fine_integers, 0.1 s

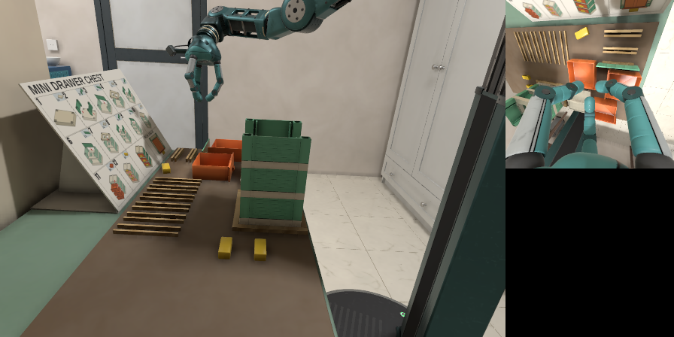R 602 40 213, -11 29 -95, -16 -95 -27, 22, tips 0 -20 152, 17 10 152, -17 10 152. Base. Camera 138 769 345, 35 -86 -38, -92 -40 5
60233,4040,21343,-28441,2015,1961,2234,0,-1965,15230,1692,977,15221,-1665,961,15234,0,0,0

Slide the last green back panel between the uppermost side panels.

60237,4031,20608,-28447,2016,1975,2239,0,-1976,15213,1662,940,15226,-1641,935,15236,19,-2,-2
